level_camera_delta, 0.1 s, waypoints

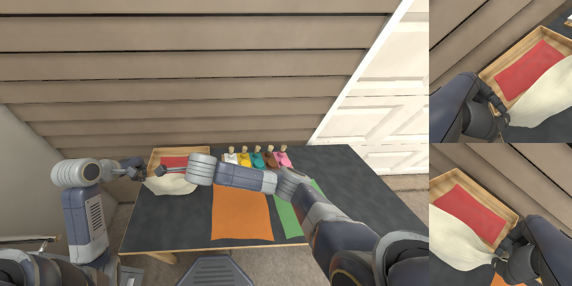R -80 491 301, -8 100 -1, -14 0 99, 0, tips 15 39 123, 17 54 124, 7 45 62, -11 43 56, -22 42 51. L -277 495 293, 9 100 -2, -6 -1 -100, 0, tips 17 -40 123, 16 -55 124, 7 -45 63, -10 -43 56, -22 -42 51. Base. Camera 671, 0 72 70, 100 0 0

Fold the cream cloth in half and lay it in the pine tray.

R500491516500500500500t501509497i501492497m500500501r501500500l501499500 L499491515500500500500t500491497i502509497m500500500r500500500l500500500 B500500500
